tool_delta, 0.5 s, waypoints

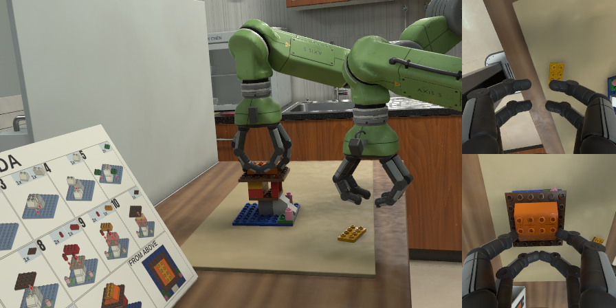R 46 240 1005, 1 100 3, 97 0 -26, 57, tips 18 -39 146, 18 33 146, -18 5 139, -18 -5 139. L 235 291 867, 0 100 0, -82 0 57, 24, tips 18 21 130, 18 -19 130, -18 -18 130, -18 18 130. Base. Camera 366, -2 20 98, 100 8 0

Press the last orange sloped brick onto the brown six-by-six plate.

R501502500499500500489t500499500i500500501m500499500r500500501 L499525505500500499499t500498501i500499500m500498501r500502501 B499500500
